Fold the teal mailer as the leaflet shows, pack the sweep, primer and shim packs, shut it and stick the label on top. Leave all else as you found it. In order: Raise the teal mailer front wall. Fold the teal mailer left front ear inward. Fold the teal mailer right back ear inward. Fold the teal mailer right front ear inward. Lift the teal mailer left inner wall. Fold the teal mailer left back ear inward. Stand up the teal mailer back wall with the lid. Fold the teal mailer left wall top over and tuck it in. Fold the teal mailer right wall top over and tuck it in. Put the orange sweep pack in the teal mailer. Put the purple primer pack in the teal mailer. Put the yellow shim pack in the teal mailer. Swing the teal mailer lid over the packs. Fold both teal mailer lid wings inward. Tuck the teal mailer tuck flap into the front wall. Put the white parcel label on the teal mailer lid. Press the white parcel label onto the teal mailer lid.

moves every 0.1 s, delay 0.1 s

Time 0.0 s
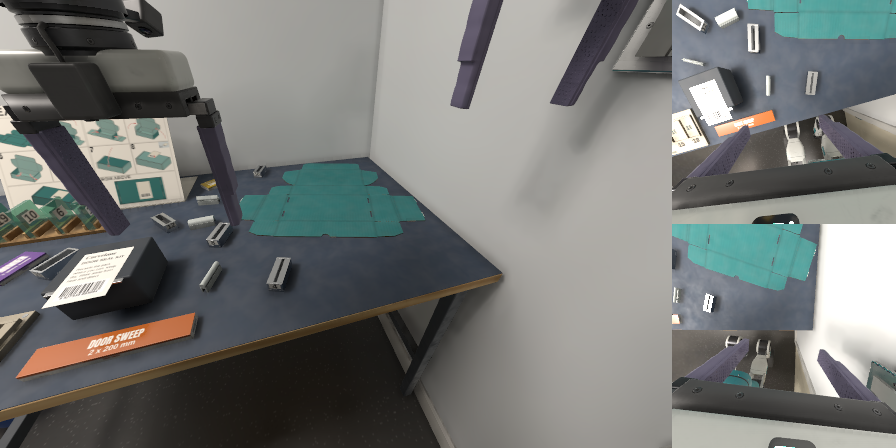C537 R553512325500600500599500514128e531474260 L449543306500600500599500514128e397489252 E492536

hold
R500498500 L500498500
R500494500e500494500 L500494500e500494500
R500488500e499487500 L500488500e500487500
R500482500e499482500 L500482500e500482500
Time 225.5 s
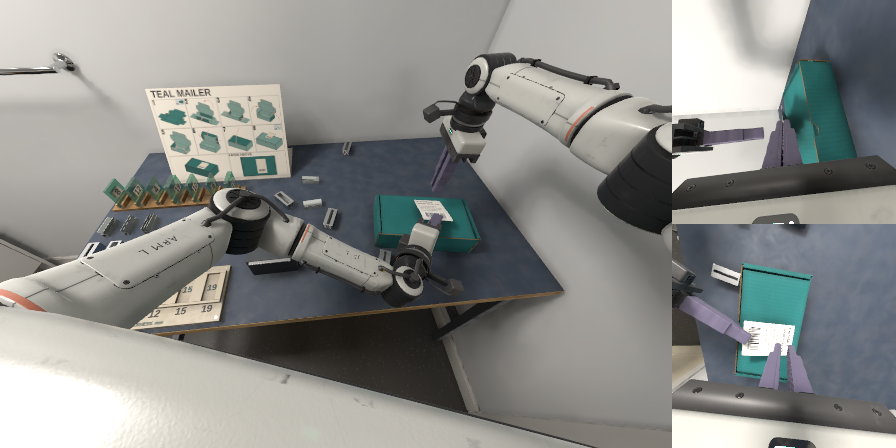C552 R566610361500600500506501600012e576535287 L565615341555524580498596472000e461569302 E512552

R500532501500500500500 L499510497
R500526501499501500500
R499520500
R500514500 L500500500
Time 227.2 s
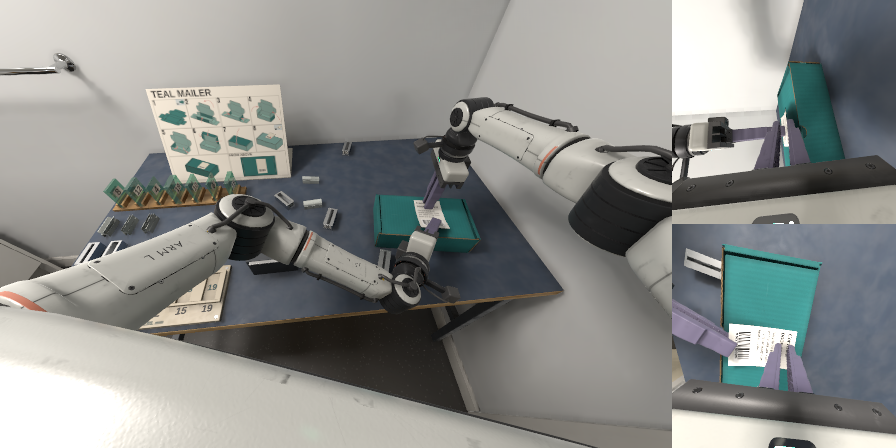C552 R566622362500600502506498600011e577542287 L565618341555524580498596473013e461571302 E512552

L500500493
L497500485
L484496485
R501505500 L471490491
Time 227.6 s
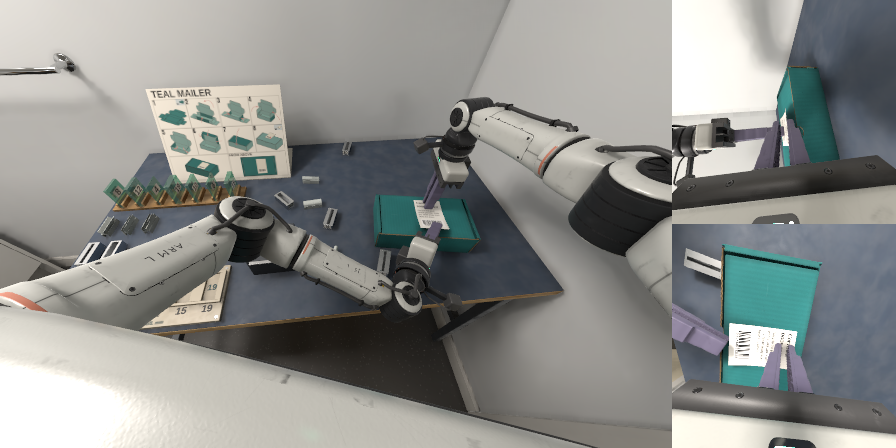C552 R566622362500600502506498600011e576542287 L562617335555524580498596472013e459571302 E512552

R501500500 L462488499e467489514
R501495498 L458489505500500500537e463486514
R500494484498500500500e524488493 L458489508e461487511
R498497469497500500500 L459488507e461487508
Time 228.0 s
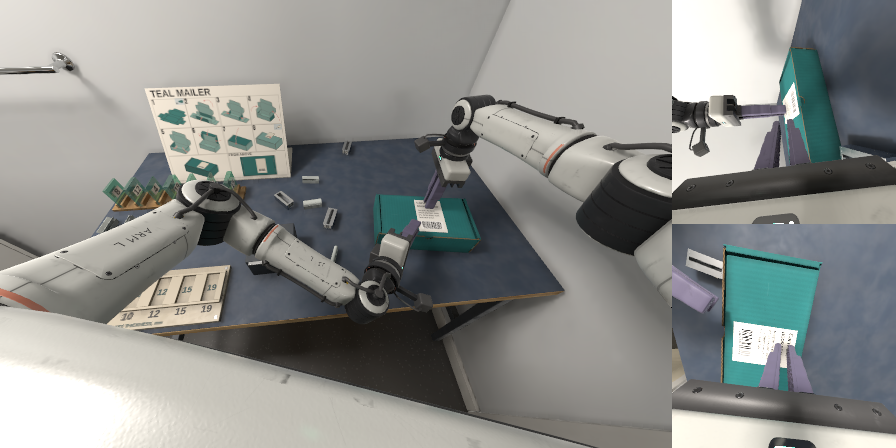C552 R566621358500600501506499600012e582540285 L544611336555524580498596472013e443566307 E512552

R499504474497500501500 L461489507e462486505
R499510490 L462491508e464485503
R499510498501500500500 L467492508e468488501
R499505499503500500500 L474493506e474491499
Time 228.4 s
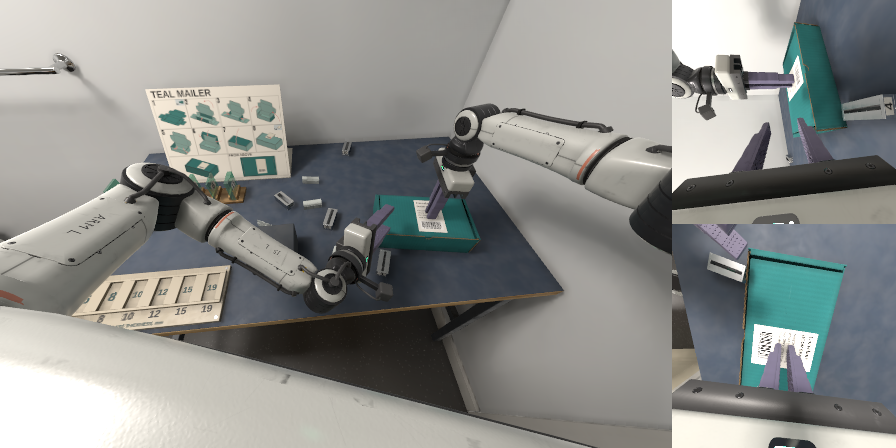C552 R566622352500600500506500600011e589539283 L528607339555524580498596472050e427560309 E512552

R499501499 L485497504
R499495498
R498493485498500500500
R498495469497500500500
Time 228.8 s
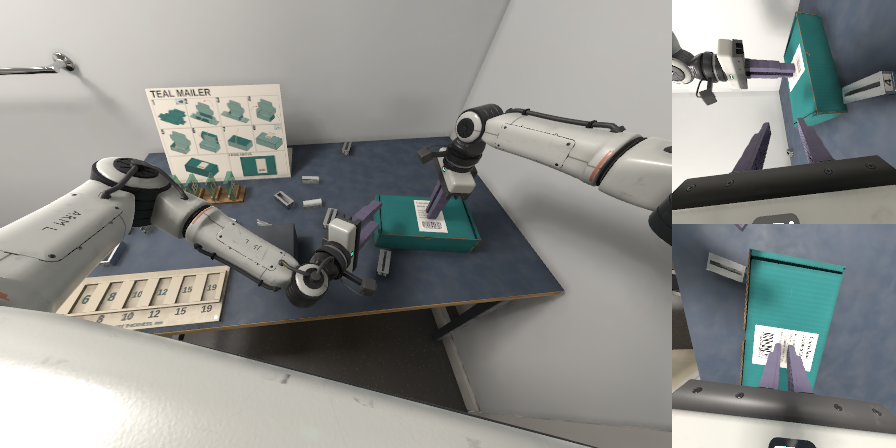C552 R566621349500600501506499600012e593537280 L524606339555524580498596472050e422559308 E512552

R500501473
R500506490 L500500500
R499508499
R500507500
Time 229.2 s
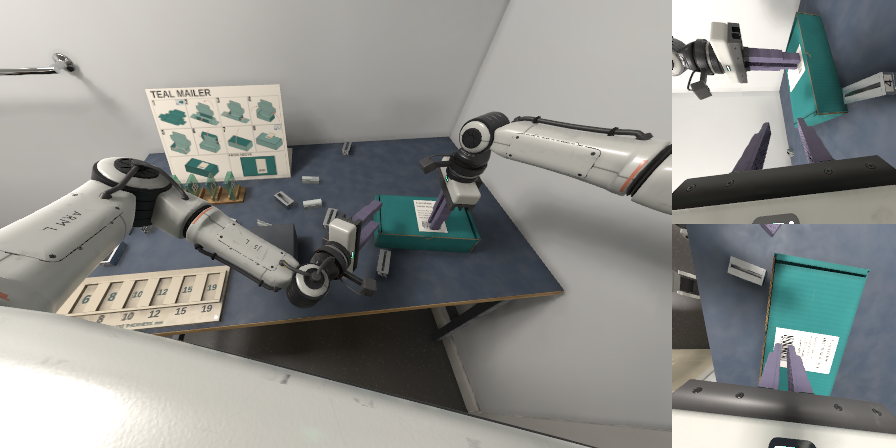C552 R565623342500600499506501600012e598537278 L524606339555524580498596472050e422559309 E512552

R500505500501500500500
R500505500502500500500
R500505500502500500500
hold
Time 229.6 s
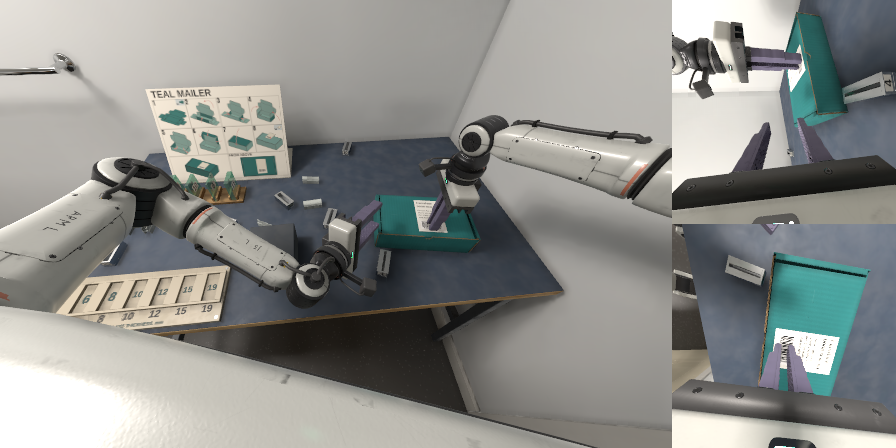C552 R565623343500600502506498600011e599537277 L524606340555524580498596472050e423559309 E512552

hold
R502488500
R505471500498500500540e503483498 Le501500500
R514461499498500500540
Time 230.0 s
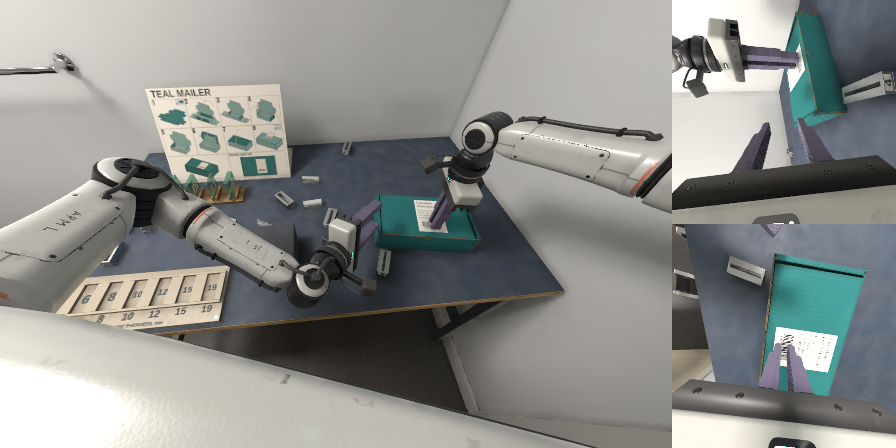C552 R566617342500600501506499600012e600533276 L524606339555524580498596472050e422559308 E512552

R523462497499500500540
R529467497499500500540
R530473497499500500520
R526479498
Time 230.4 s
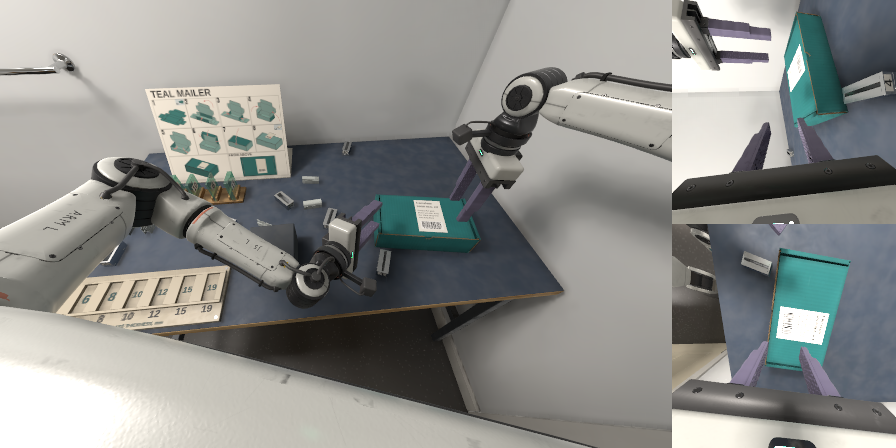C552 R578602341500600500506500600060e606527272 L524606339555524580498596472050e422559309 E512552

R520484499
R511491499500500500500
hold
hold
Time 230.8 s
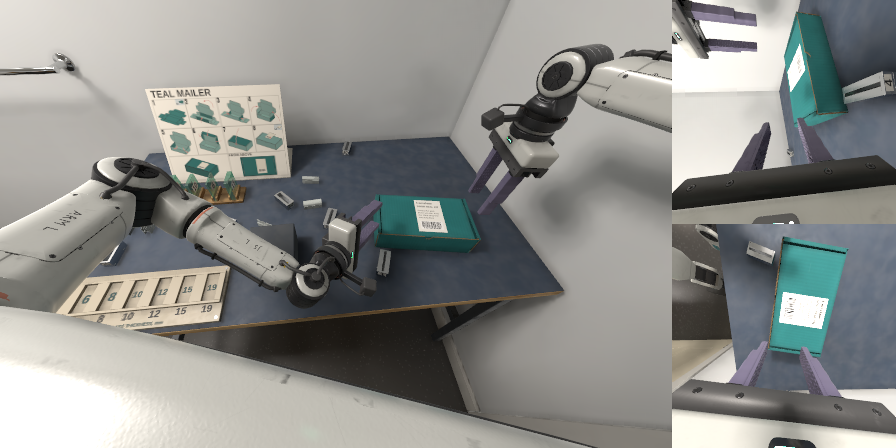C552 R584597341500600500506500600060e608526270 L524606339555524580498596472050e422559309 E512552

hold
hold
L484486499
L468471498
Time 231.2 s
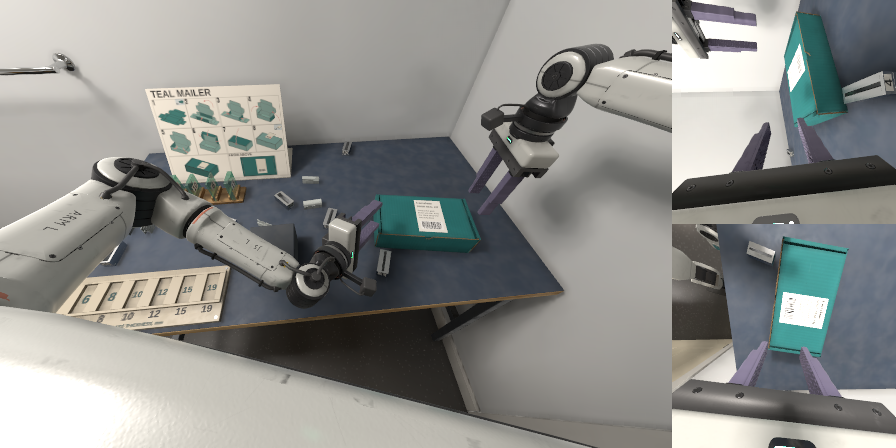C552 R583598341500600500506500600060e608526270 L521604339555524580498596472050e419557308 E512552

L463466497
L467469497e463474491
L480481498
hold
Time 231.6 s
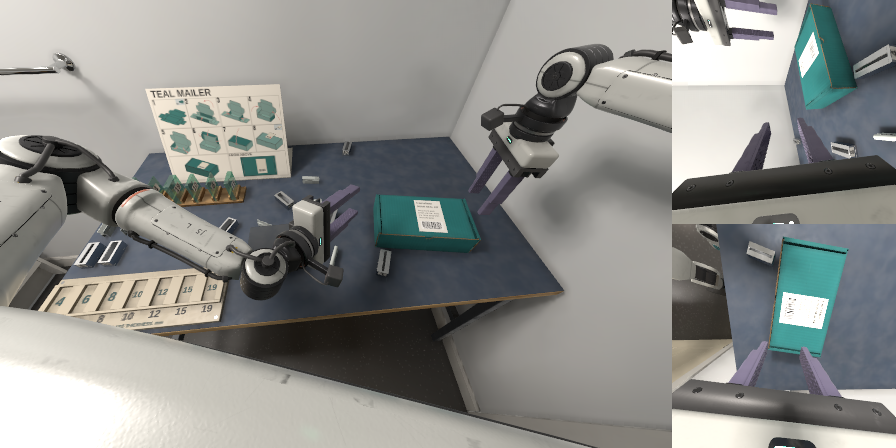C552 R583597341500600500506500600060e608526270 L508591338555524580498596472050e404547305 E512552

hold
hold
hold
hold
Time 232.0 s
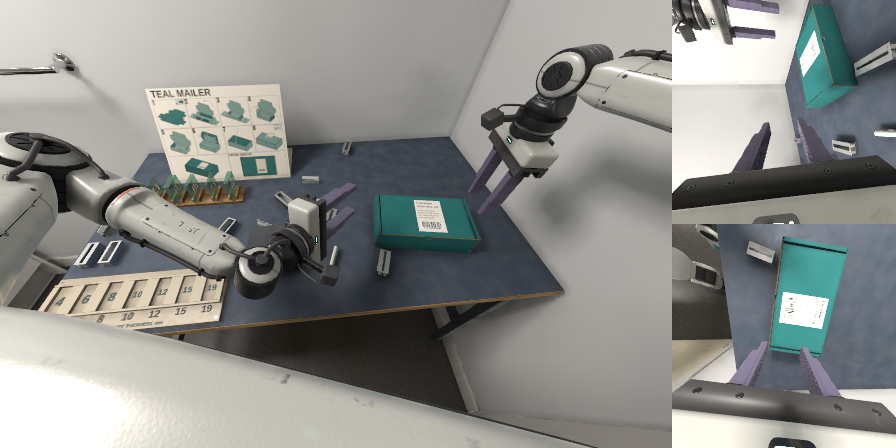C552 R583597341500600500506500600060e608526270 L508591338555524580498596472050e404547305 E512552

hold
hold
hold
hold
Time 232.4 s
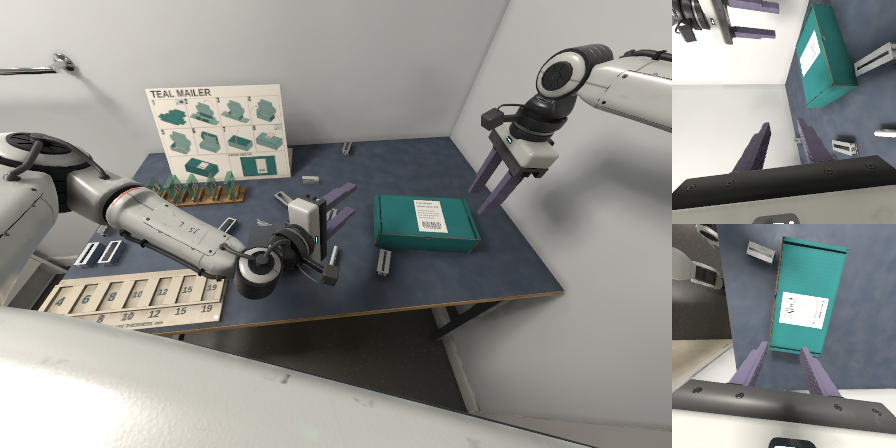C552 R583597341500600500506500600060e608526270 L508591338555524580498596472050e404547305 E512552

hold
hold
hold
hold
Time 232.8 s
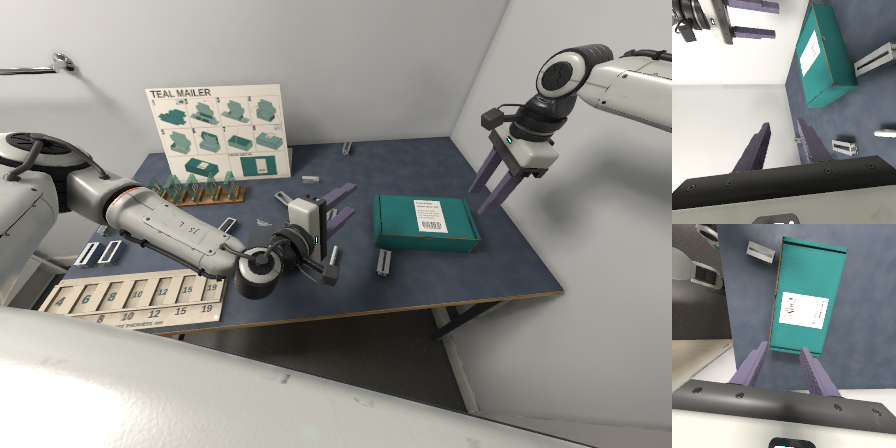C552 R583597341500600500506500600060e608526270 L508591338555524580498596472050e404547305 E512552

done
